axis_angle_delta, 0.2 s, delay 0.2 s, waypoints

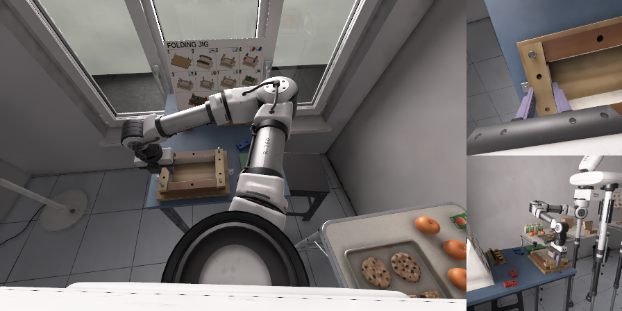R 568 255 46, 9 -1 -100, 11 -99 3, 32. Base. Head 1 55. Camera 242 2 618, 58 1 -82, 2 -100 0

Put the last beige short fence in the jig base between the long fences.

position: 0.0 -0.1 -0.4; gripper: 1.8
base: 0.0 0.0 0.0
